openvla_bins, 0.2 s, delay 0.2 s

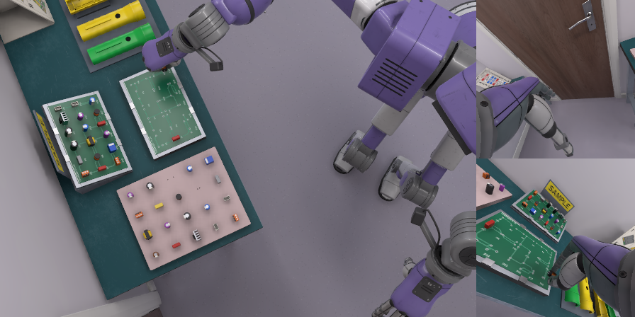R -179 -217 1269, -11 5 99, -95 29 -12, 3, tips 15 31 125, 16 55 126, 6 44 70, -10 41 63. L 292 245 1004, -2 21 98, 53 -83 18, 96, tips 15 12 123, 21 -106 124, 4 -106 125, -13 -107 122. Base. Camera 2048, 2 -21 -98

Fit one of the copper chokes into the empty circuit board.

136 138 117 128 129 127 0 128 128 128 128 128 128 128 128 128 128 128 128 128 128 128 128 128 128 255 128 128 128 128 128 128 128 128 128 128 128 128 128 128 128
